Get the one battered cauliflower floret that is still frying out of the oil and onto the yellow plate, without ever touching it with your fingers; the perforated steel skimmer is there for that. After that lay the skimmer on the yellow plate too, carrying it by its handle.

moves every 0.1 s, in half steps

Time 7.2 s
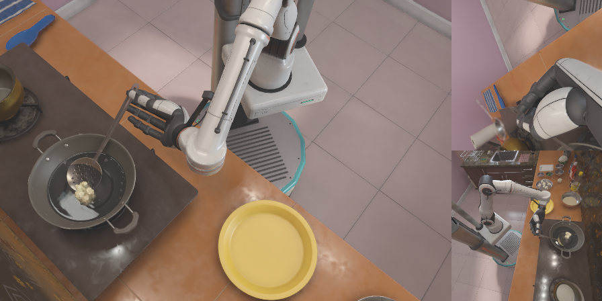C562 R454713398411494544521582554000t521556676i529574678m506575677r483573673l461573655e538644432

R480506517505474513500
R473504517501474507500
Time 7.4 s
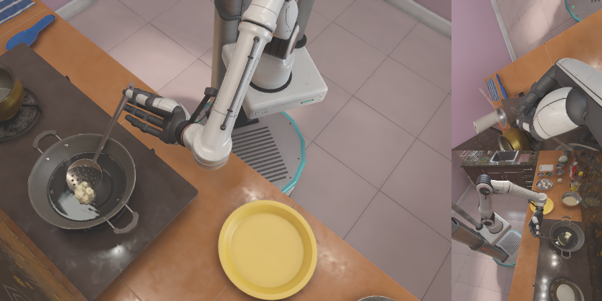C562 R452713399408490537514581556000t521556676i529574678m506575677r483573673l461573655e539643435

R467500516499474502500
R458498517497472497500
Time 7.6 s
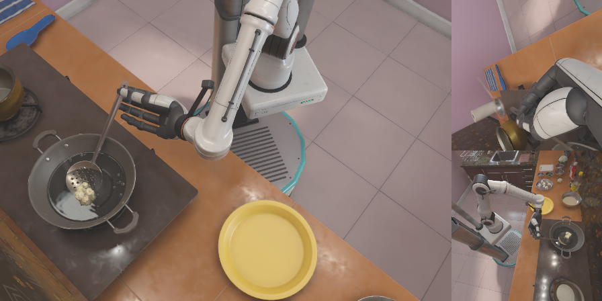C562 R448713400405489528507581558000t521556676i529574678m506575677r483573673l461573655e540641439

R451500514495472491500
R451500507496474490500
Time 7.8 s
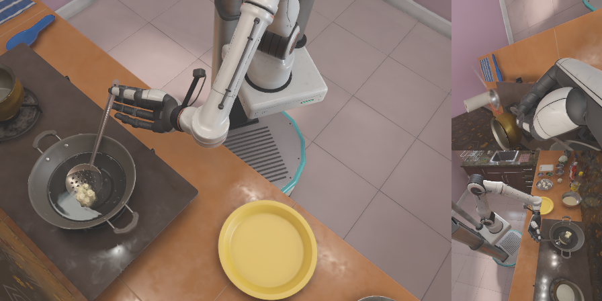C562 R441714401402492516503582557000t521556676i529574678m506575677r483573673l461573655e541639445

R451500503496474490500
R453502497496474490500
